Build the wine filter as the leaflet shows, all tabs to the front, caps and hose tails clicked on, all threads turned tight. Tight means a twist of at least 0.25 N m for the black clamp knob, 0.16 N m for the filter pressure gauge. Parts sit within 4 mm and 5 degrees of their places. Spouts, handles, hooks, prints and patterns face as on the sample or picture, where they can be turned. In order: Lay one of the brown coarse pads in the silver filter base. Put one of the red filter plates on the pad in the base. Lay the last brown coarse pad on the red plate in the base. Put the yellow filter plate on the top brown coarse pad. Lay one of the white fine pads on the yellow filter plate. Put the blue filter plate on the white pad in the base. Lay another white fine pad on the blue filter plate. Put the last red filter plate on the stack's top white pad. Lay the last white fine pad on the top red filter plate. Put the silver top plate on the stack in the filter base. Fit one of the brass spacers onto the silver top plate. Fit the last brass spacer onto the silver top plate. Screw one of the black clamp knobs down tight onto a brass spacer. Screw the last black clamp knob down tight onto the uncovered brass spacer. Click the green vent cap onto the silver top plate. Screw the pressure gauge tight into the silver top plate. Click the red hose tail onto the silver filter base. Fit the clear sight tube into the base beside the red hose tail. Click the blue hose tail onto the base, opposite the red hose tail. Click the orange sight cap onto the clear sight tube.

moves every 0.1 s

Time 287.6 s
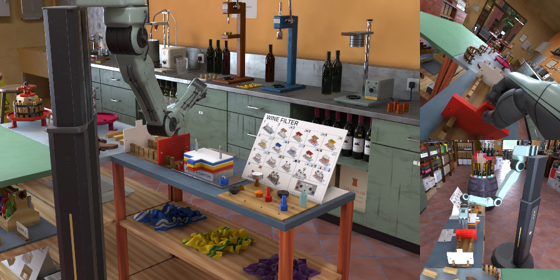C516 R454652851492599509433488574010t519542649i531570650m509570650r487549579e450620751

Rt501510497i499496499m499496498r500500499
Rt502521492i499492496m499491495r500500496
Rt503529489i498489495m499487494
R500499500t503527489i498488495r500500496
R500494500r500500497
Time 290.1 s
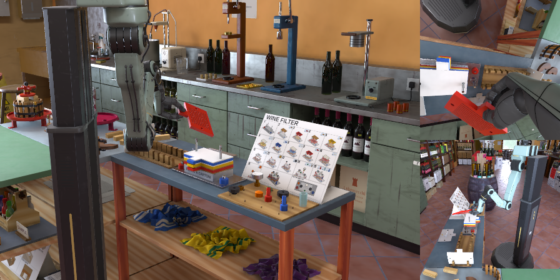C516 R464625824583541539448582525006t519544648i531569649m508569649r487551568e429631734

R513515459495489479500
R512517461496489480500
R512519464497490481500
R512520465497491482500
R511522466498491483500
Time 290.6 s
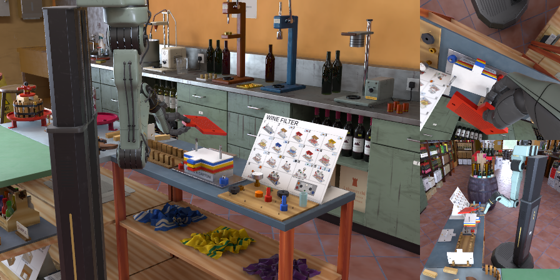C516 R472635802583512555480598509006t519543648i531568649m507569649r487551568e427636699

R511523467499491483500
R512525470499492484500
R511526473500493485500
R508522479501494488500
R505515486501496492500
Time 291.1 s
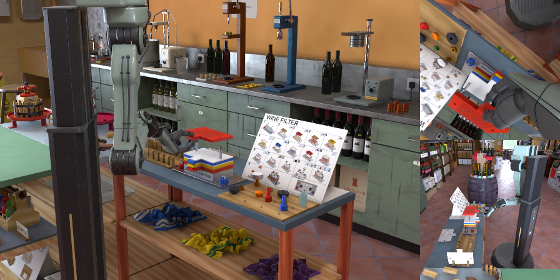C516 R477646788575492566505600506006t519543648i531568649m507568649r487551568e426631668

R503508493501498496500
R501503498
R500501500500500499500
R500500500
hold
hold
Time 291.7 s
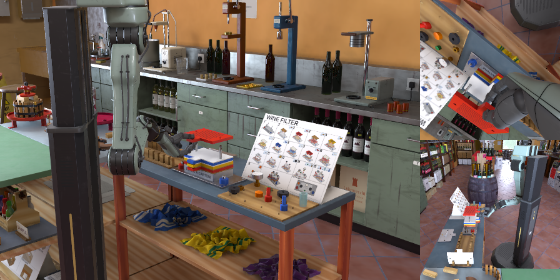C516 R477648787574490567508599507006t519543649i531568649m507568649r487551568e426630665

R500504500
R501508501t502527489r499501500
R501510501
R501510500500499500500
R500509500
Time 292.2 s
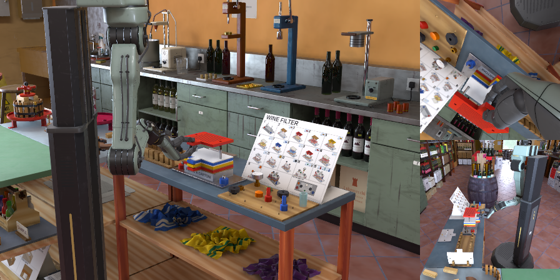C516 R477652787573490567507600507006t519543649i531568649m507568649r486552568e426630665

R500507500
R500505500
R500504500
R500502500
hold
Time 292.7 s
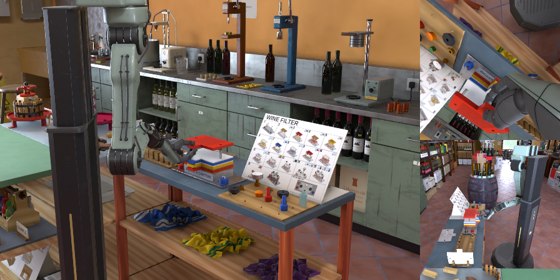C516 R477655787573490568507600506006t519543649i531568649m507568649r486552568e426630665

Rt501527489m500490496
hold
hold
R500501500499500502500
R500502500497500504500
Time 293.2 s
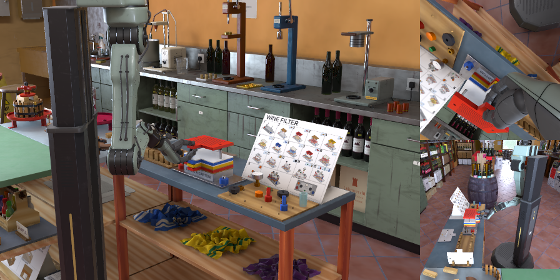C516 R477655787573492568506600505006t519543649i531568649m508569649r486552568e425630665

R500502500495500505500
R500503500494500507500
R500504500494500507500
R501503501494500507500
R501503501494500506500
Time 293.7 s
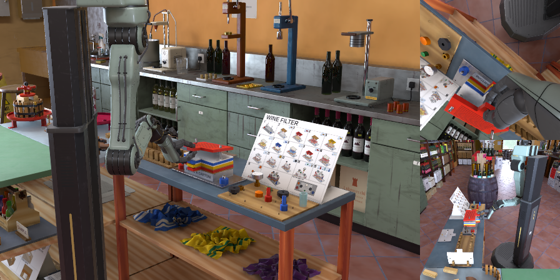C516 R477658787573509568493600494006t518543648i531568649m508569649r486552568e423632670

R500502500495500505500
R500501500
hold
R500500499500500500500
hold
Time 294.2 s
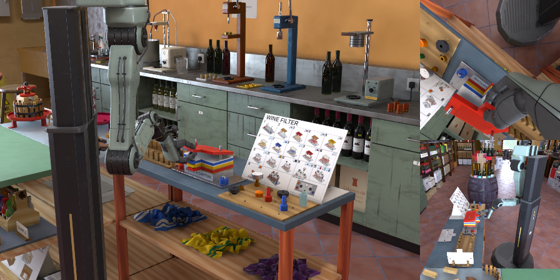C516 R478659788572515567488599490006t518543648i531568649m508569649r486552568e423632672

hold
Rt502521492i498491497m499491496
Rt501507498i499497499m500497499
Rt500499500i500501500m500501500
R500499500500500500500
R500499500t500499500m500501500
Ri500500499
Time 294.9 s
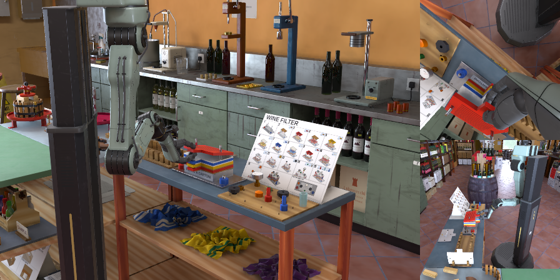C516 R477659787572516567488599490011t518542649i531571650m508571650r486552568e423632672

Rt500497500i500502500m500503500
Ri500502500
Ri500502500m500504500
Rm500503500
Rm500503500
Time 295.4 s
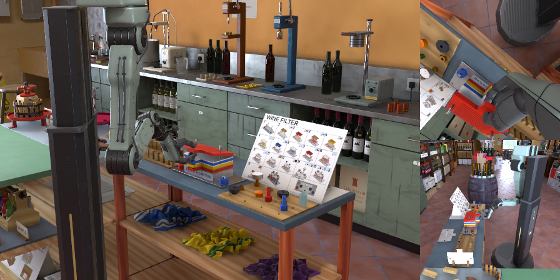C516 R478659787572516567488599490015t518539649i531574649m508573649r486552568e423632672

R500500500i500499500m500503500
R499500499
R496502496
R494504494m500503501
R493506493
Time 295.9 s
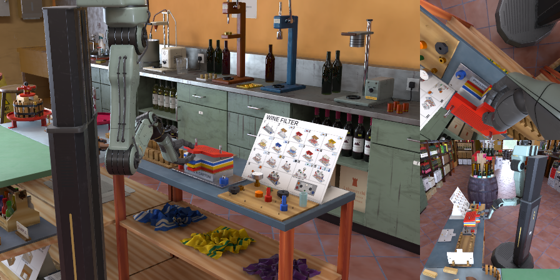C516 R476660786572516567488599490016t518539649i531573650m508574649r486552568e423632670

R492507493
R492505493m500501501
R491503493i500499499m500498500
R484496499500502503500
R479489509501505507500m500497499r500500501
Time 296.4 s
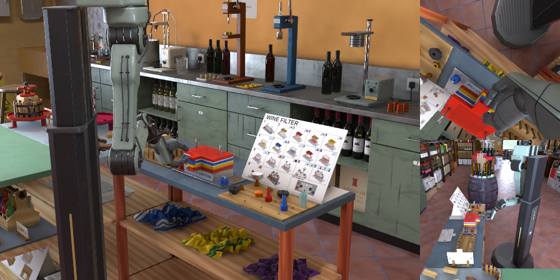C516 R469660783573518566485598490016t518539649i531572649m508575650r486552568e426631667

R475484525501508512500t500499500i500501501m500499500r500498505
R472482538501511516500t501499500r501497508
R472484544502512518500r501497508
R474487545502512518500r500499506
R476488545502511518500i499501500r500500504
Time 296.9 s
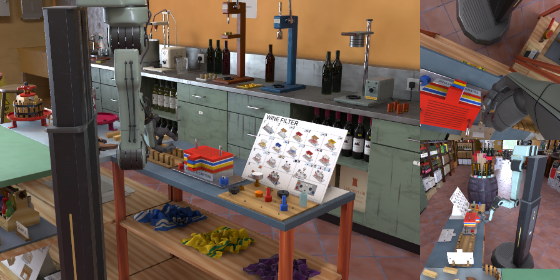C516 R455653804577538551455589500017t519538649i531573650m508574650r486548578e428636696

R476489547502511518500
R477491550502512518500
R476492554502513519500
R476492555502513521500
R476492554503513521500
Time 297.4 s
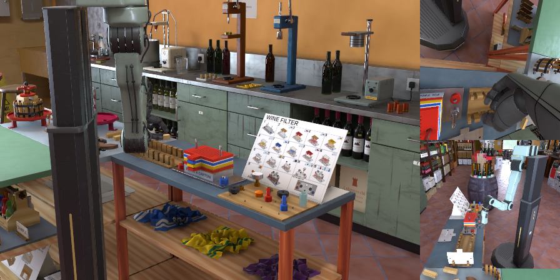C516 R442650832570563535429568518017t519538649i530574650m508574650r487549579e426631732

R477492554503513521500
R477492554503513521500
R476491554504512521500
R475491553504512521500
R475490552503513521500
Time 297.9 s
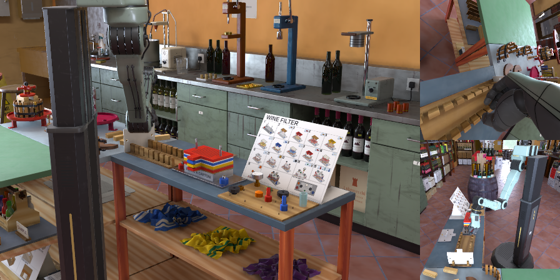C516 R428646861549584523417537541017t519538649i530574650m508574650r487549579e427619758

R476490552503513521500
R476490552504513521500
R475490552504513520500
R476491550504513520500
R478493546504512519500
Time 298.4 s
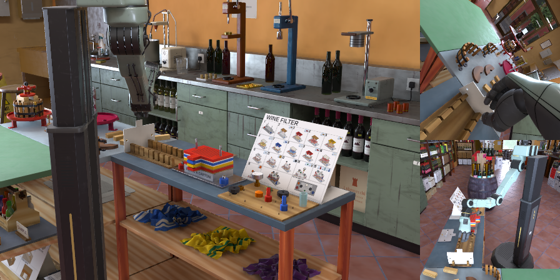C516 R413641889520596518423504563017t519538649i530574650m508574650r487549579e428601777

R482496541504511516500
R486503534504509513500
R490510525503506510500
R495514512502503505500
R499513503502501502500
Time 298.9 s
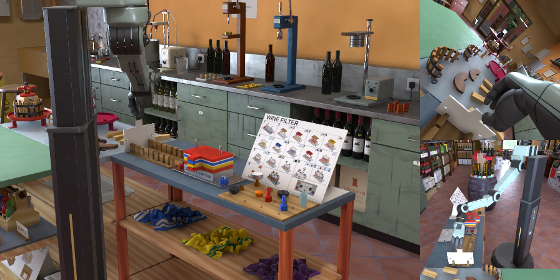C516 R407645903505598519432489572017t519538649i530574650m508574650r487549579e428588787

R500509499
R501503500
hold
hold
hold
R500504499t500502500i500499500m500498500
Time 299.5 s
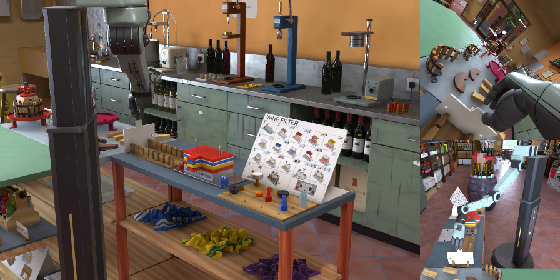C516 R407646903504598520432488572017t519538649i530574650m508574650r487549579e428589786

R500508499m500499500
R500512500t501511497i500495499m500495498r500500498
R500513501t500501500i500498500m500499500r500500501
R500512500t501505498i500498499m500497499r500499500
R500509499t501512496i499495498m499494498r500500497
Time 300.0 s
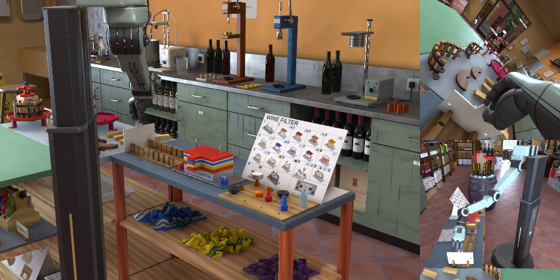C516 R407653903504598520432488572008t520544647i530571649m508571649r487548579e428588787

R500504499t500499500i500501500m499500500r500500501
Rt500503499i500498500m500498499r500500499
Rt501509497i499495499m500495498r500500497
Rr500500496
Rt501508498r500500497
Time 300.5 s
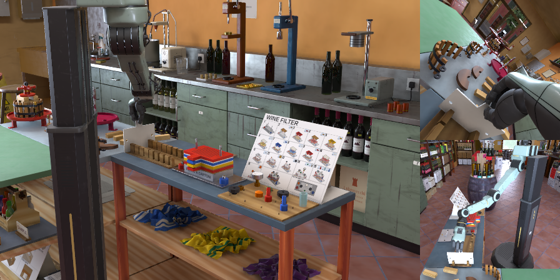C516 R407654903504598521432488572000t520549646i530568648m508568648r487548575e428588787

R500500500r500500497
R500499500r500500497
R500494500i500496499m500495498r500501497
R500487500r500501497
R500478500
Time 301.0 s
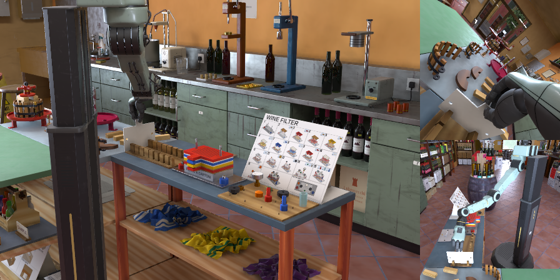C516 R407652903504598521432488572000t520549646i530568649m508568648r487549571e428589787

R501471498500500499500r500501497
R505470491500497496500
R509474483499494493500
R516479473498490489500r500502499
R521484465498487484500
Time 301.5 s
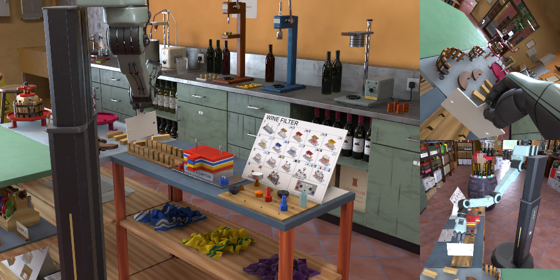C516 R410638897511597521426494567000t520549646i530568649m508567648r487550568e429595782

R526487460497485481500
R529488458497484479500
R530490458497483478500
R531492458497483477500
R531493458497483477500
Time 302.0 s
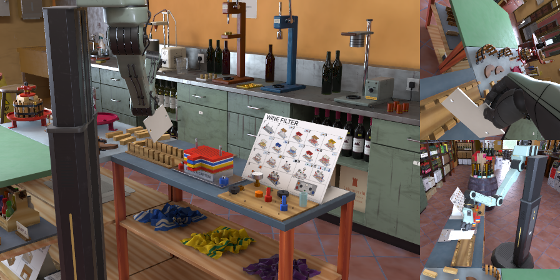C516 R428630873542587527413529540000t520549646i530568649m508567648r487552567e429606773

R532496456497484477500
R532499455497484477500
R532501453498483478500
R532503451498484478500
R533505450498485478500
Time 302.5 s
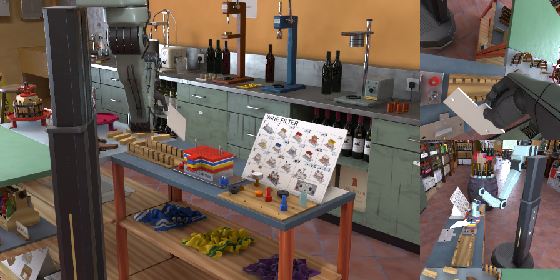C516 R444628851561568540422561515000t520549647i530568649m508567648r487552567e429620756

R531507450499485479500
R530510450499485480500
R529512450499487481500
R527513452500488482500
R525514455500489483500
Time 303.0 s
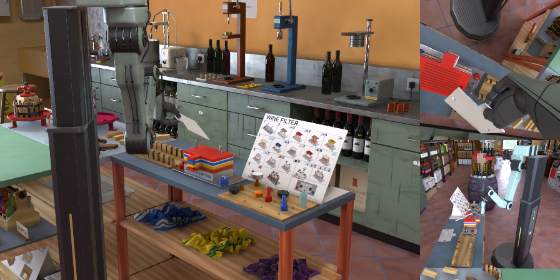C516 R461632822568542560451587495000t521548647i530568649m508567648r487552567e429633726

R523515457500490485500
R522516459501491486500t500509497m499496499
R521516460501491487500
R520517461501491488500
R518517464501492489500
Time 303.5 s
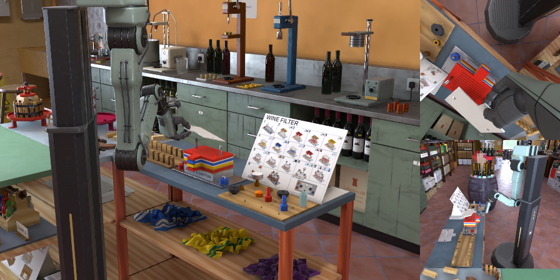C516 R473640799564525573475596489000t520549647i530568649m508567649r487552567e425636690

R516516468501494490500
R512513476501495492500
R508509484501497494500
R504505492
R501502497500500499500
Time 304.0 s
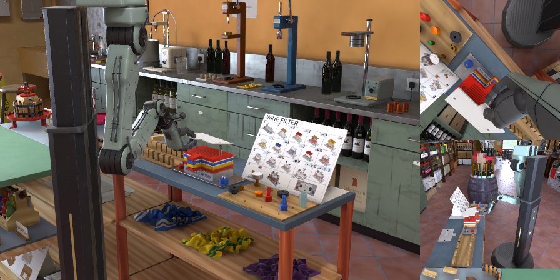C516 R478645788561516578489599489000t520548647i530568649m507567649r487552567e418632672

hold
hold
hold
R501505500501500497500
R501510501501500494500
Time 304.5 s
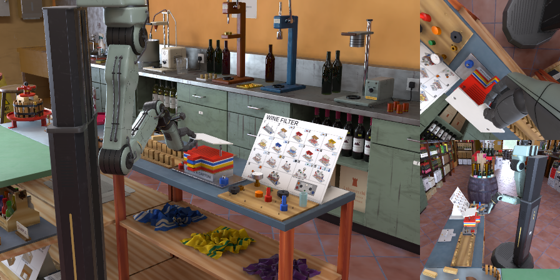C516 R479646788561514578491599490000t520548647i530568649m507567649r487552567e418632671

R500511500501500494500
R499510500502499495500
R499509500
R499508500
R500506500
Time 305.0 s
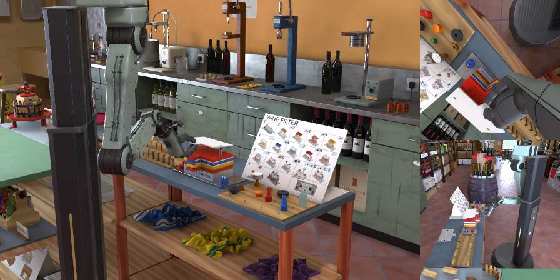C516 R478651788561508579498600492000t520548647i530568649m507567649r487552567e418630667

R500504500
R500502499
hold
R500500500
hold
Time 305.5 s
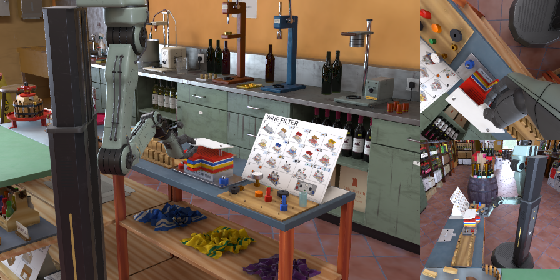C516 R478653788561508579498600491000t520548647i530568649m507567649r487552567e418630667

hold
R501502500497500502500
R501504501495500505500
R501504502495500506500
R501504502495500506500
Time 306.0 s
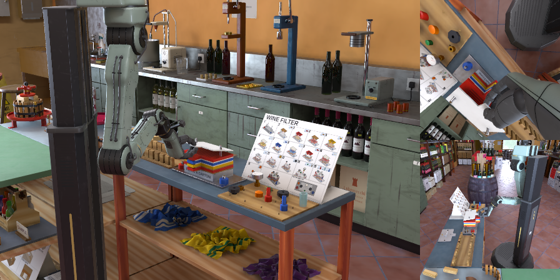C516 R479654788560516578492599486000t520548647i530568649m507567649r487552567e418632670

hold
R501500501499500501500
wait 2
Rt500505498i500498499m500498499
Rt501500500i500499500m500499500
R500499500t500499500i500501500m500501500
